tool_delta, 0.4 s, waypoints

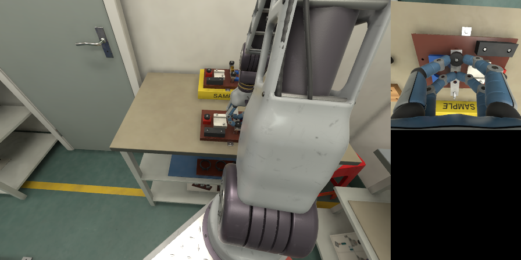R 170 466 479, 0 100 1, -100 0 0, 21, tips 18 -17 146, 18 20 146, -18 6 142, -18 -6 142. Base. Camera 543, 0 74 67, 100 0 0

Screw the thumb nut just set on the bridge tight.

R509485500499500617485t500512496i500483494m500495499r500505499 B500500500
